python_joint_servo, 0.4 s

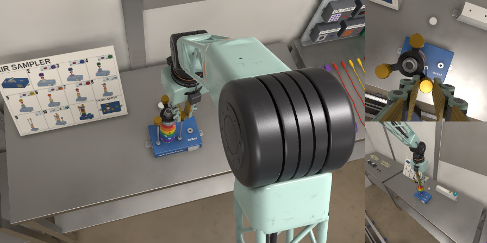R joints 2 35 103 0 42 167, 786 -30 1139, 0 0 -100, 19 -98 0, 26. Torso joints 265. Base. Camera 318 148 2151, 39 -15 -91, -25 -97 5
arm.servo_j([0.040, 0.611, 1.803, -0.001, 0.726, 2.914])
arm.gripper.move(0.026)
torso.move(0.265)
base.move(0.000, 0.000, 0.000)

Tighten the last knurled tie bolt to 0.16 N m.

arm.gripper.move(0.041)
